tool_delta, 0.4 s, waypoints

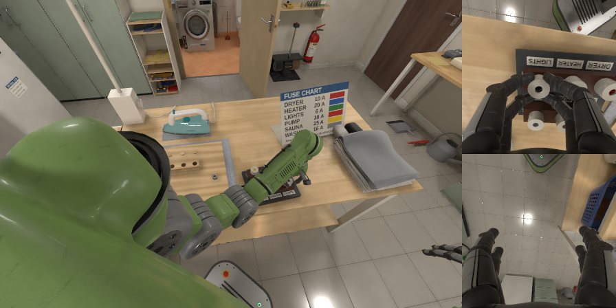R 590 572 23, 0 100 1, -29 -1 96, 126, tips 18 -74 147, 18 74 147, -18 74 147, -18 -74 147. L 253 710 390, 1 100 0, -96 0 -27, 12, tips 19 13 146, 18 -15 146, -18 -13 145, -18 12 145. Base. Head 37 53. Camera 777, 0 80 60, 100 0 0

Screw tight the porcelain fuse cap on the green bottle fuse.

R500500500r500500500 L500500499500500606488t499492497i500512495m500512495r500490496 B500500500 E496500
